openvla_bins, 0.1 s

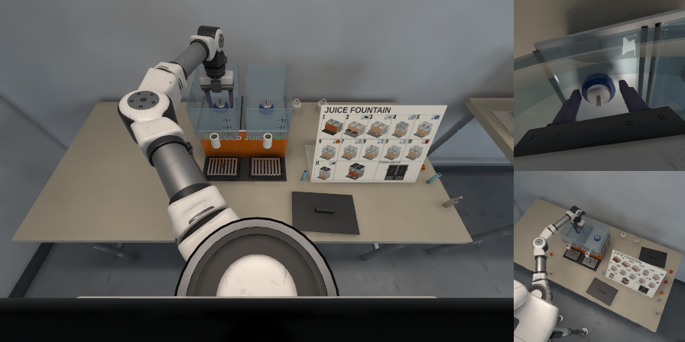R -137 -254 783, 0 61 79, 100 -3 2, 69. Base. Head 0 58. Camera 727, 0 -53 -85

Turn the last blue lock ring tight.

127 128 128 128 105 90 160 128 128 128 128 128
